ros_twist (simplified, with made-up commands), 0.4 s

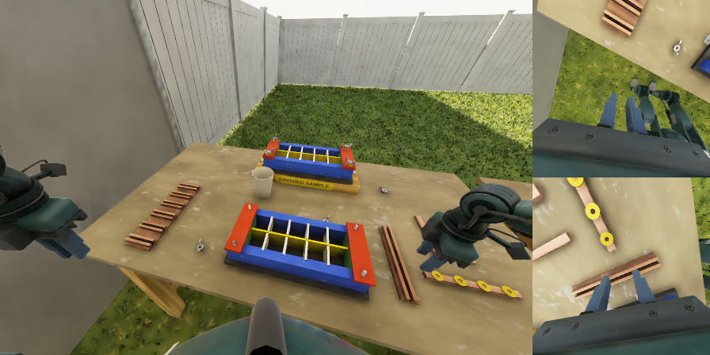R 349 -412 85, 1 2 -100, -90 43 0, 39. L 297 369 214, 0 0 -100, -1 -100 0, 17. Base. Head 0 38. Camera 115 0 534, 79 0 -62, 0 -100 0

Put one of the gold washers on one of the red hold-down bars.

right_twist: {linear: {x: -0.031, y: -0.146, z: -0.085}, angular: {x: 0.00, y: -0.02, z: 0.42}}
right_gripper: {position: 0.039}
left_twist: {linear: {x: 0.000, y: 0.000, z: 0.000}, angular: {x: 0.00, y: 0.00, z: 0.00}}
left_gripper: {position: 0.017}
cmd_vel: {linear: {x: 0.000, y: 0.000}, angular: {z: 0.000}}
head: {pan: 0.00, tilt: 0.00}
